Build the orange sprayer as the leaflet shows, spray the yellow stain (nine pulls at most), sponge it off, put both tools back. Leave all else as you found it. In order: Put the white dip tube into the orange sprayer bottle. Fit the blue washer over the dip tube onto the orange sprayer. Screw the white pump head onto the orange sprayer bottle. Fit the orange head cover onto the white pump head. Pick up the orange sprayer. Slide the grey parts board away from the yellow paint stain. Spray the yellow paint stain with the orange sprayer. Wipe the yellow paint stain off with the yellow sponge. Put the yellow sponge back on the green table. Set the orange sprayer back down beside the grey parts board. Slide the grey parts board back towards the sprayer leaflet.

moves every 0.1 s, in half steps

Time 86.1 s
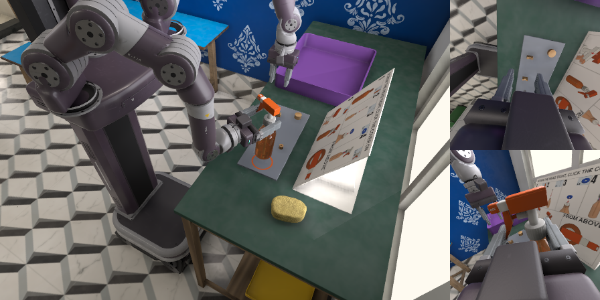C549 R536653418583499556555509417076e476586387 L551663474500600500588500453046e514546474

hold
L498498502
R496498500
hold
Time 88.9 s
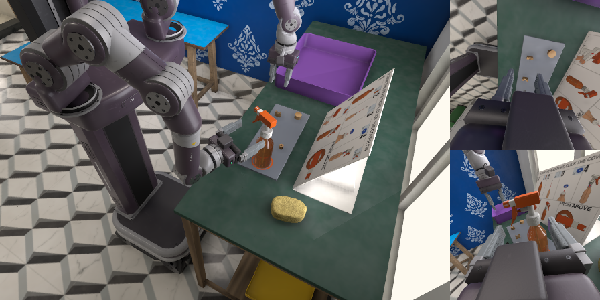C549 R521661407579500561561508421094e471592372 L551663474500600500588500453046e515546474

R470482478
hold
hold
hold
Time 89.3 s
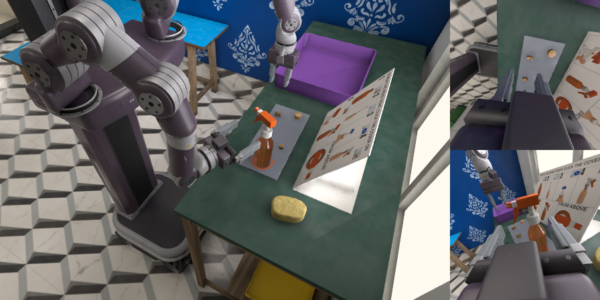C549 R518659404579500562561508421094e470590369 L551663474500600500588500453046e515546474

hold
hold
hold
hold
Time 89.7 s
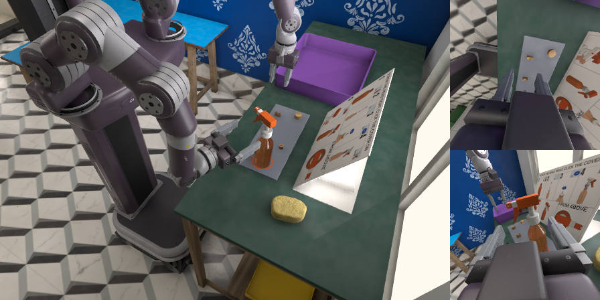C549 R518659404579500562561508421094e470590369 L551663474500600500588500453046e515546474

hold
hold
hold
hold
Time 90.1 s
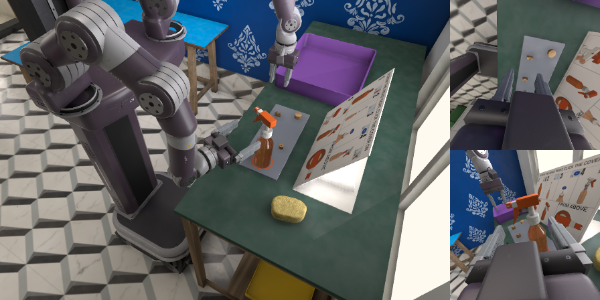C549 R518659404579500562561508421094e470590369 L551663474500600500588500453046e515546474

hold
hold
hold
hold
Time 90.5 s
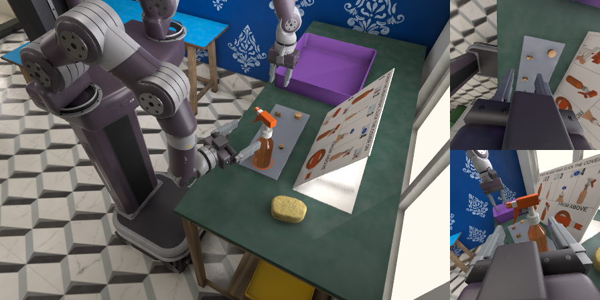C549 R518659404579500562561508421094e470590369 L551663474500600500588500453046e515546474

done
